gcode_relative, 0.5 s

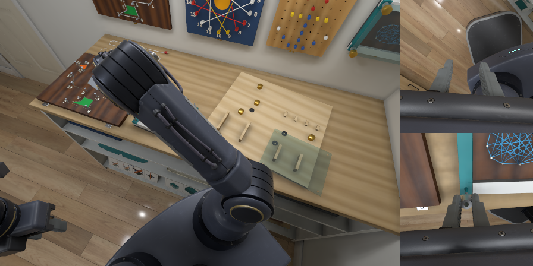R 563 -101 88, 0 1 -100, -84 -55 0, 15. L 253 200 221, 0 0 -100, -34 -94 0, 40. Base. Head -36 58. Camera 28 -39 690, 43 -31 -85, -59 -81 0

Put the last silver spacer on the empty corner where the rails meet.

T1 G91 G1 X0.1 Y-0.1 Z-12.3 A0.0 B0.0 C0.0 S9.0
